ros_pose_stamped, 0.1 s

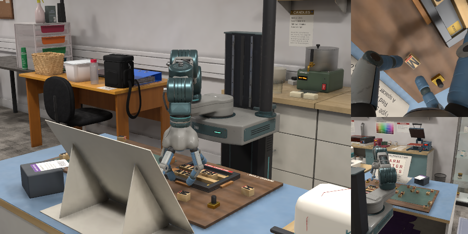R 636 316 82, -1 0 -100, -13 99 0, 41, tips 0 -30 157, 124 0 138, 0 30 157, -124 0 138. Base. Camera 1594 1189 585, -71 -66 -24, -68 73 -1
pose: {position: {x: 0.6356, y: 0.3163, z: 0.0820}, orientation: {x: 0.063, y: -0.998, z: 0.001, w: 0.003}}
gripper: {position: 0.0409}
thumb: {thumb_x: 0.0000, thumb_y: -0.0303, thumb_z: 0.1571}
index: {index_x: 0.1237, index_y: 0.0000, index_z: 0.1385}
middle: {middle_x: 0.0000, middle_y: 0.0296, middle_z: 0.1572}
ring: {ring_x: -0.1239, ring_y: 0.0000, ring_z: 0.1382}
base: {forward: 0.0000, left: 0.0000, turn_left: 0.000}

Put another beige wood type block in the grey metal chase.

pose: {position: {x: 0.6358, y: 0.3169, z: 0.0819}, orientation: {x: 0.062, y: -0.998, z: 0.001, w: 0.000}}
gripper: {position: 0.0407}
thumb: {thumb_x: 0.0000, thumb_y: -0.0295, thumb_z: 0.1571}
index: {index_x: 0.1240, index_y: 0.0000, index_z: 0.1381}
middle: {middle_x: 0.0000, middle_y: 0.0297, middle_z: 0.1572}
ring: {ring_x: -0.1234, ring_y: 0.0000, ring_z: 0.1385}
